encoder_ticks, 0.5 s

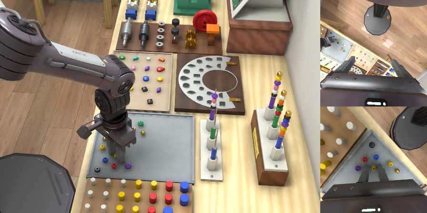R joints 81 84 -123 104 -50 -10 87, 320 -439 14, 0 0 -100, -34 94 0, 25. L joints 155 7 -109 116 -46 53 -150, 304 -52 413, 0 0 -100, 0 100 0, 110. Torso joints 856. Base. Camera 85 -1170 922, 32 65 -69, 90 -43 2
2974,3005,651,3228,1483,1935,3034,25,3813,2126,811,3364,1523,2651,337,110,856,0,0,2048

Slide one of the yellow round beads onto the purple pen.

2974,3004,651,3227,1483,1936,3034,10,3813,2126,810,3363,1523,2651,336,110,856,0,0,2048
